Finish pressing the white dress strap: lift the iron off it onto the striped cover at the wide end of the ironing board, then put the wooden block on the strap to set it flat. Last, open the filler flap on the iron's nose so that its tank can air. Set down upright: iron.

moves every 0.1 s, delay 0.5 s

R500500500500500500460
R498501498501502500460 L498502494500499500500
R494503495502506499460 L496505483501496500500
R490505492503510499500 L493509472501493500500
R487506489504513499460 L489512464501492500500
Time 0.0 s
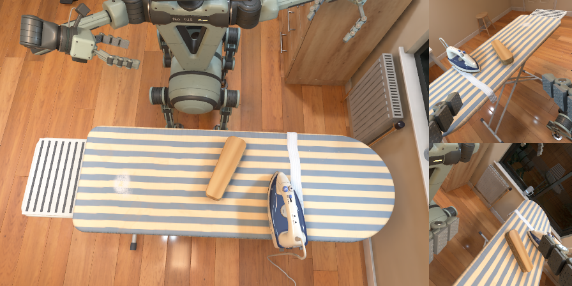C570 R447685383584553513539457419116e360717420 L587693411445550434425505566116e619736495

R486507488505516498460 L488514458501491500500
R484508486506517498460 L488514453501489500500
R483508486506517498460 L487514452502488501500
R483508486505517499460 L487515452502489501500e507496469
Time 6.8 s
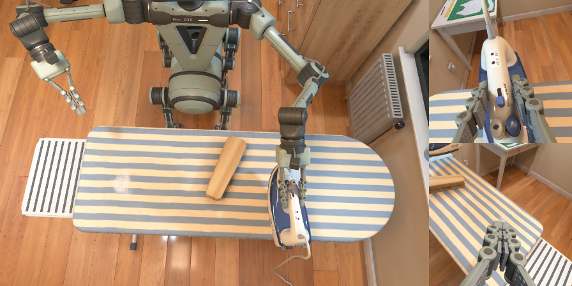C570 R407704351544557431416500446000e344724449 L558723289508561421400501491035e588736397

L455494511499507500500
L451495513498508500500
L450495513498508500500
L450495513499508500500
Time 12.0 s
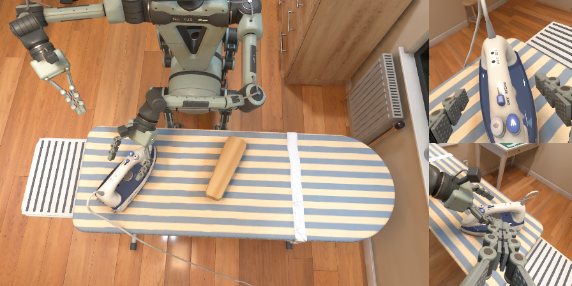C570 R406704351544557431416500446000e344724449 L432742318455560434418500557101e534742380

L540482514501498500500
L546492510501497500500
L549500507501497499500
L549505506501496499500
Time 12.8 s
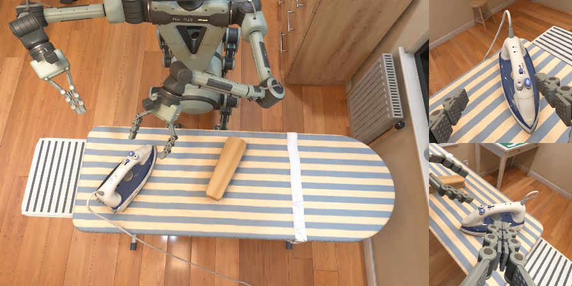C570 R406704351544557431416500446000e344724449 L455724330457560433416500554101e549735381

L548513505501496499500
L548513505501497500500
L548514505501497500500
L547514505500496499500
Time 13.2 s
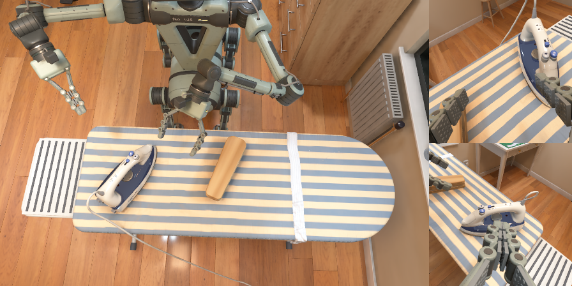C570 R407704351544557431416500446000e344724449 L477727332460561431413500550101e567739386

L541512505500497499500
L535511504501498499500
L528509503501498500500
L521507502501498500500
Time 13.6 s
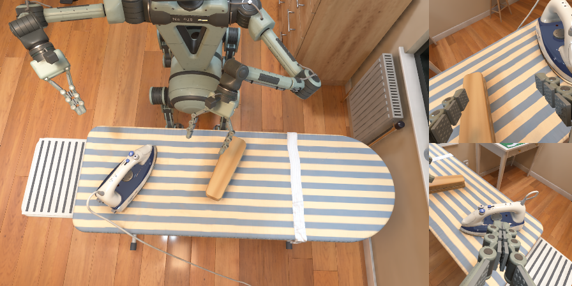C570 R406704351544557431416500446000e344724449 L499732335464561429411499545101e584745395

L511503501
hold
hold
L499501499
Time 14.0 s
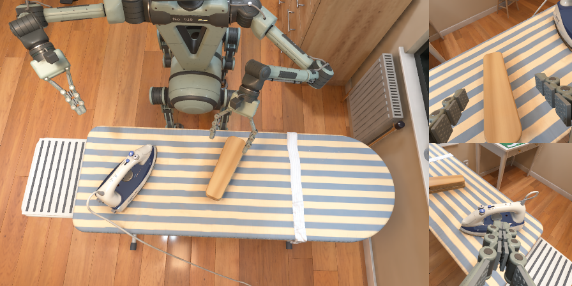C570 R407704351544557431416500446000e344724449 L516737337467561428409500542101e599749408

L498507496
L496515491
L494523486
L492528483
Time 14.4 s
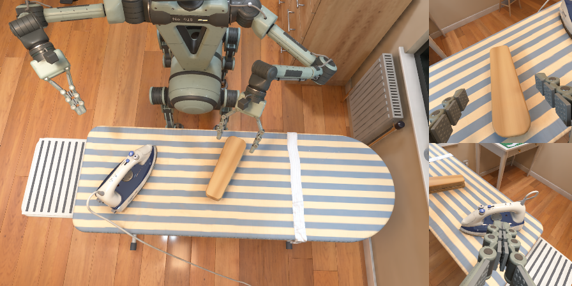C570 R406704351544557431416500446000e344724449 L520739337468562428409500541101e603749412

L492530483
L493529485
L494525488
L496520490
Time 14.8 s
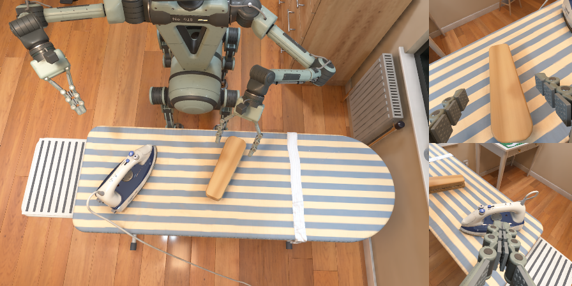C570 R406704351544557431416500446000e344724449 L519743334468562428409500540101e602751412

L497515494
L498509496
L499504498
hold
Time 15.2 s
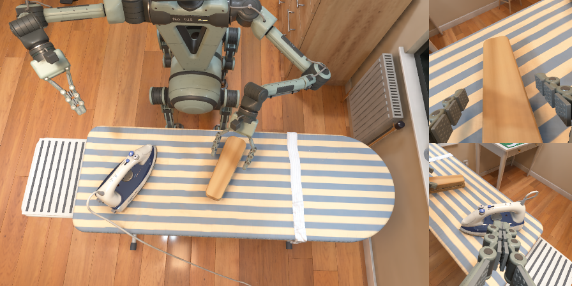C570 R407704351544557431416500446000e344724449 L515756327468562428409500541101e599757411

L500500500
hold
L500500500500500500460
L500500500500500500460
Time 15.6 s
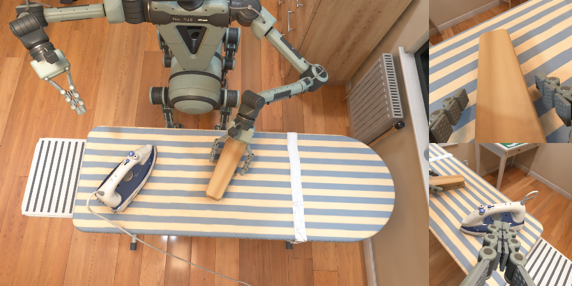C570 R406704351544557431416500446000e344724449 L514762325468562428409500540101e598760411

L500500500500500500460
L500500500500500500460
L500500500500500500460
L500500500500500500460
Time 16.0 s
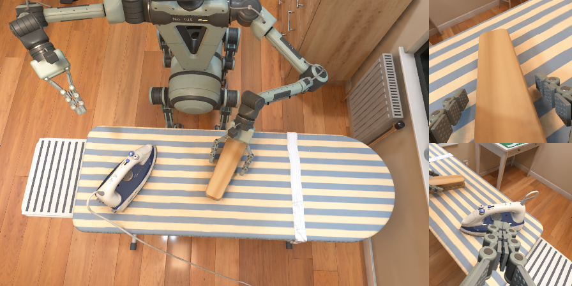C570 R406704351544557431416500446000e344724449 L514762324468562428409500540101e598760411

L501500500500500500490
L501500500500500500490
L501499500500500500490
L501494500
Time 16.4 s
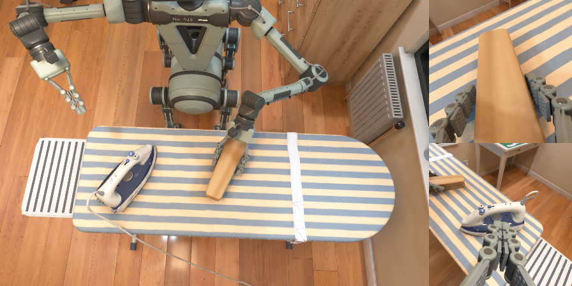C570 R406704351544557431416500446000e344724449 L514762324468562428409500541069e598760411

L502488499
L507481498499499500500
L513478498499497500500
L518482497500496500500
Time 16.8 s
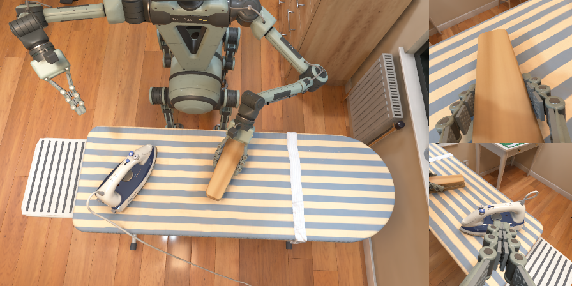C570 R406704351544557431416500446000e344724449 L514762325468562428409500541066e598760411

L517489496500497500500
L511495497
hold
hold
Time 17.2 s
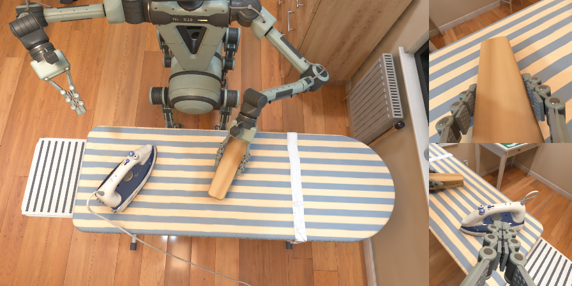C570 R406704351544557431416500446000e344724449 L516757324469561427408500539066e598759410

hold
hold
L500504503
L501509504
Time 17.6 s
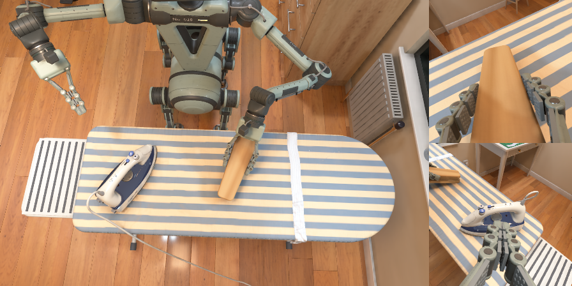C570 R407704351544557431416500446000e344724449 L522753322471561427407500536066e600756411

L502513505501500500500
L502514505
L502513505
L502511504
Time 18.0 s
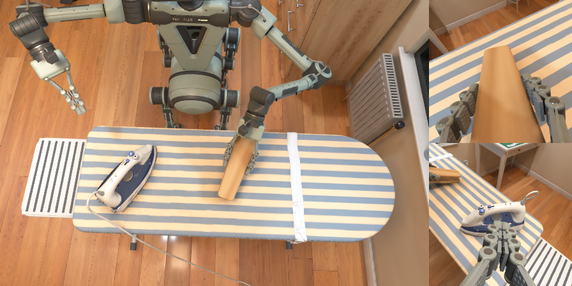C570 R407704351544557431416500446000e344724449 L522753323471561426407500536066e600756412

L502510503
L501508503
hold
hold
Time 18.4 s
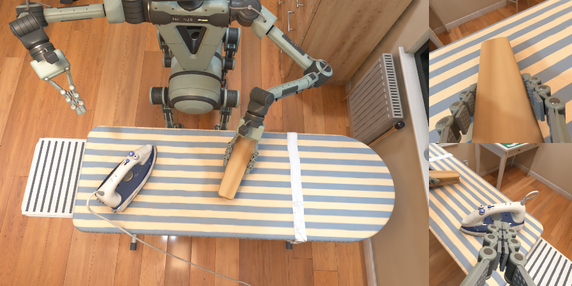C570 R406704351544557431416500446000e344724449 L523758325471561426407500536066e602758415

hold
L500503500501500500515
hold
hold
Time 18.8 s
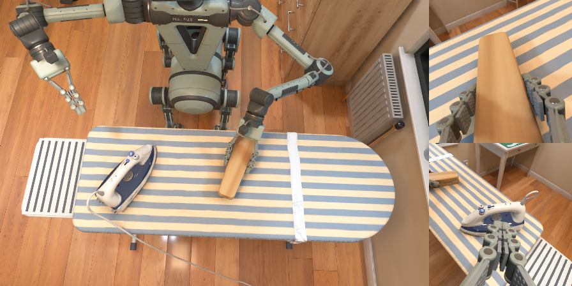C570 R406704351544557431416500446000e344724449 L523761326472561426407500536066e603759417

hold
hold
hold
L500500498
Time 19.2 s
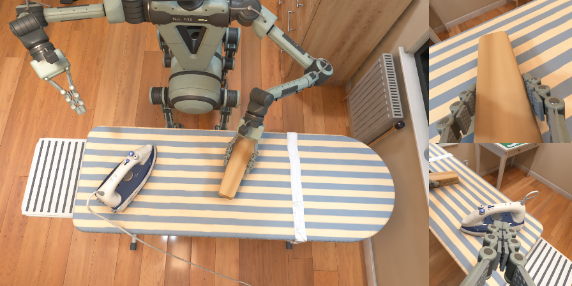C570 R406704351544557431416500446000e344724449 L523761326472561426407500536066e603759417

L498500494501500500500
L496499491
L496499491502500499500
L497500492
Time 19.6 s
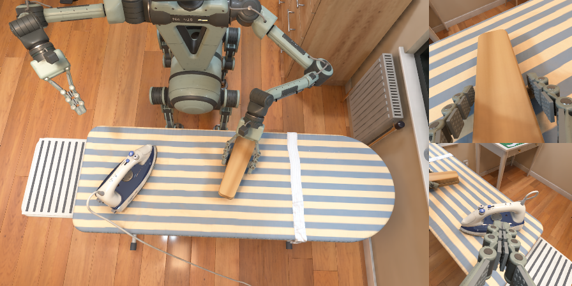C570 R406704351544557431416500446000e344724449 L523762326472562427407500536081e603759417

L498500493
L498500496501500500500
hold
hold
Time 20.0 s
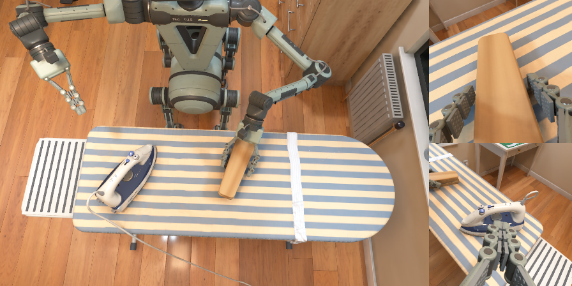C570 R406704351544557431416500446000e344724449 L522762323472563428407500536081e601759414

hold
L500500500500500500460
L500500500500500500460
L500500500500500500460
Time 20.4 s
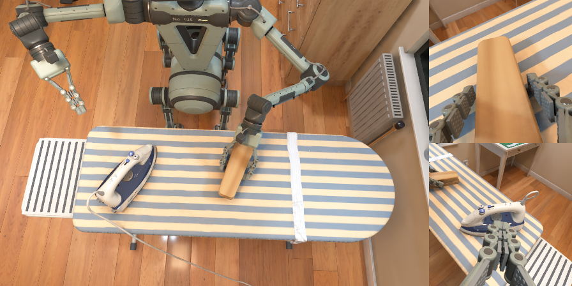C570 R407704351544557431416500446000e344724449 L521762321472564429407500536081e599759411

hold
L500500500500500500460
L500500500500500500490
L500497500500500500490
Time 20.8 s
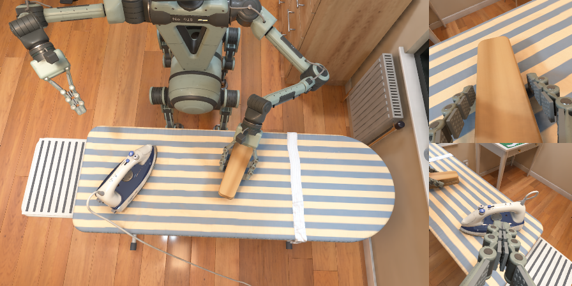C570 R406704351544557431416500446000e344724449 L521762321472565429407500536081e599759411

L501493500500500500490
L504485499499499500500
L509478497499498500500
L514478496500498500500
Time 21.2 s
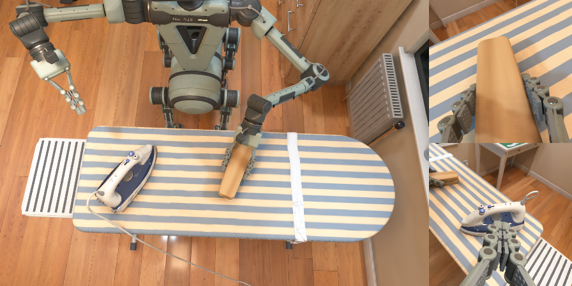C570 R406704351544557431416500446000e344724449 L521762321472565429407500536064e599759411

L516485496500497500500
L513492497
hold
L501498500
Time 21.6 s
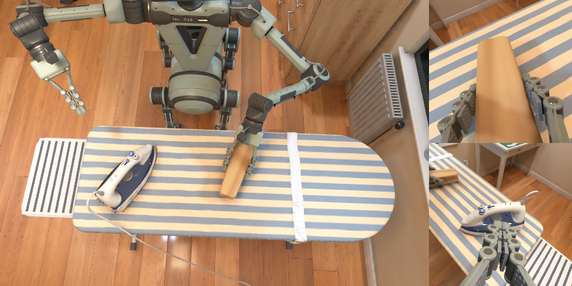C570 R407704351544557431416500446000e344724449 L522758320473564428406500535064e599758411

hold
hold
L510499497501498500500
L520498494501496500500
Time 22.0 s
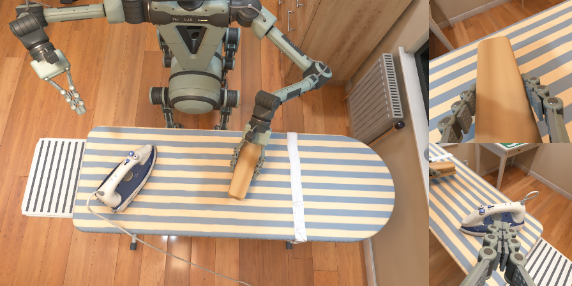C570 R407704351544557431416500446000e344724449 L528753318475564427405500532064e600755411

L530497492500494500500
L536498490500493499500
L541498488500492499500
L543498488500492500500
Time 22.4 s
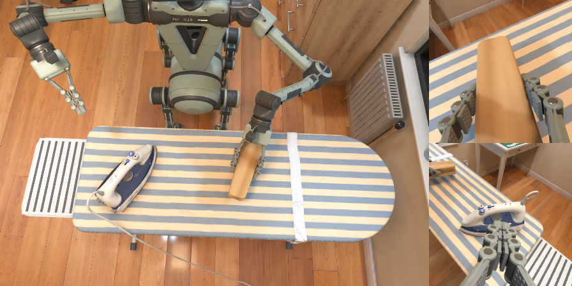C570 R407704351544557431416500446000e344724449 L529753318475564427405500532064e600755411

L544497488500492500500
L544497488500492500500
L542498488500492500500
L539501489500492499500
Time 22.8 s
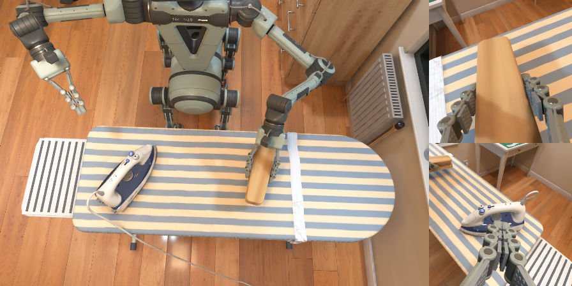C570 R407704351544557431416500446000e344724449 L543752314482565426403500523064e603754414

L531507492500493499500
L522514494500495500500
L512517497
L504516500
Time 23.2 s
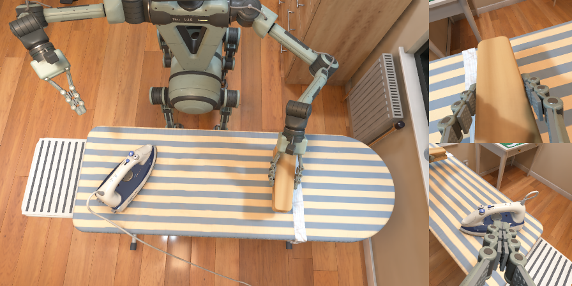C570 R407704351544557431416500446000e344724449 L562752308491565424401499511064e606753418

L500511501
L500506501
L500502501
hold
